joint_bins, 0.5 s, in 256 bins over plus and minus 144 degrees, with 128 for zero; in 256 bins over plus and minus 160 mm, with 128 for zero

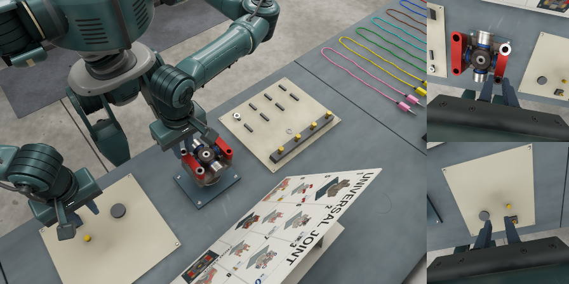R joints 104 62 -110 110 94 -81 47, 429 -291 117, 1 0 -100, 0 -100 0, 27. L joints 88 7 -84 85 -93 96 77, 443 -41 148, 1 1 -100, -2 -100 -1, 20. Torso joints 426. Base. Camera 761 -211 716, -43 35 -83, 62 78 1

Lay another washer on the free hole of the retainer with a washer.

128 128 128 128 128 128 128 63 128 128 128 128 128 128 128 81 128 128 128 128
